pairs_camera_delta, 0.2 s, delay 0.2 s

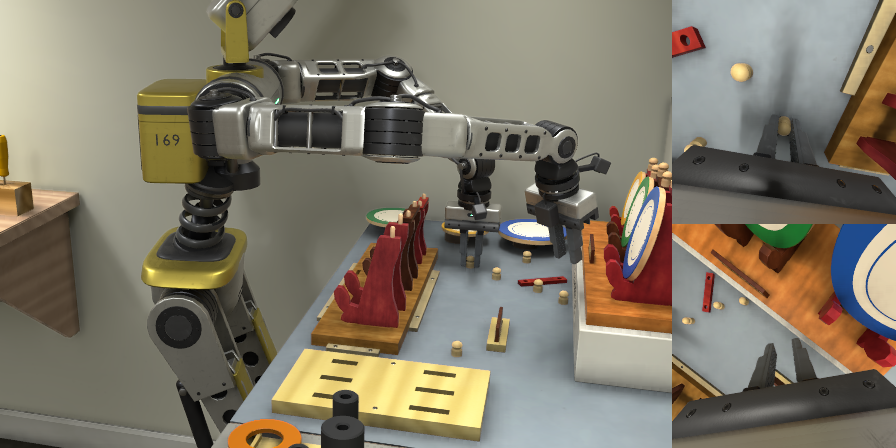R 391 48 1426, 25 85 47, 58 26 -77, 23. L 283 76 1780, 0 95 31, -97 -8 23, 16. Base. Camera 640, 0 -95 -31

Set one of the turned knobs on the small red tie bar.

R: position x=-2 y=+6 z=+44 grip=+12 | L: position x=-4 y=-43 z=-12 rotation rx=+0.0 ry=+0.0 rz=-0.1 grip=-16 | base forward=+0 left=+0 turn_left=+0.0
